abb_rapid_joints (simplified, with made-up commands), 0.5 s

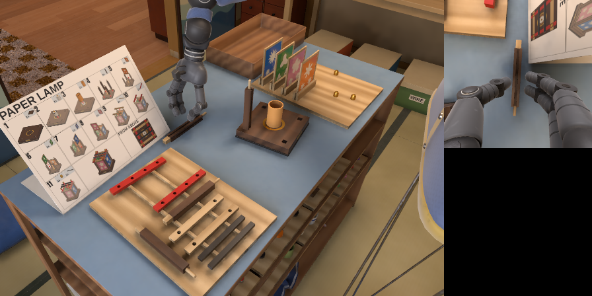R joints 61 47 -78 87 -66 -9 137, 795 -281 67, 7 27 -96, 97 -24 0, 26, tips 0 -25 177, 15 24 178, -15 24 178. Torso joints 915. Base. Camera 271 538 797, 32 -66 -68, -90 -44 0
MoveAbsJ [60.6,47.1,-78.2,86.9,-65.7,-8.6,136.5], v10, fine, tool0;
g_MoveTo 26.1;
Set_thumb [0.0,-25.0,176.8];
Set_index [15.2,23.5,178.2];
Set_middle [-15.2,23.7,178.1];
Set_torso [915.2];
Set_base [0.0,0.0,0.0];

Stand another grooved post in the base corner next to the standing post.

MoveAbsJ [58.7,46.1,-78.6,85.0,-63.8,-9.2,134.8], v80, fine, tool0;
g_MoveTo 26.5;
Set_thumb [0.0,-25.3,176.9];
Set_index [15.2,23.9,178.3];
Set_middle [-15.2,23.6,178.2];
Set_base [0.1,0.2,0.0];
